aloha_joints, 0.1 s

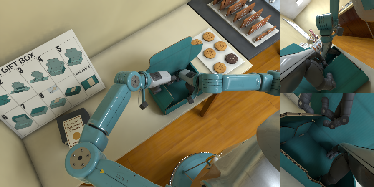R joints 42 19 -61 112 6 -93 63, 461 -52 16, 1 1 -100, 100 0 1, 70, tips 13 3 124, 21 88 125, 4 88 125. L joints 81 38 -86 95 109 -48 -47, 471 50 100, 0 -18 -98, 0 98 -18, 16, tips 17 -25 106, 18 -68 108, 6 -44 74. Torso joints 294. Base. Camera 161 284 900, 38 -16 -91, -50 -86 -6
[1.420, 0.667, -1.498, 1.660, 1.907, -0.834, -0.824, 0.16, 0.017, -0.025, 0.106, 0.018, -0.068, 0.108, 0.006, -0.044, 0.074, 0.733, 0.333, -1.058, 1.956, 0.112, -1.630, 1.098, 0.73, 0.013, 0.003, 0.124, 0.021, 0.088, 0.125, 0.004, 0.088, 0.125, 0.294, 0.000, 0.000, 0.000]

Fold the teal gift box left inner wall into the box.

[1.387, 0.760, -1.448, 1.668, 2.023, -0.851, -0.957, 0.17, 0.017, -0.024, 0.106, 0.017, -0.067, 0.108, 0.006, -0.043, 0.074, 0.715, 0.336, -1.074, 1.928, 0.100, -1.599, 1.106, 0.71, 0.015, 0.007, 0.124, 0.021, 0.088, 0.126, 0.005, 0.089, 0.126, 0.293, 0.000, 0.000, 0.000]
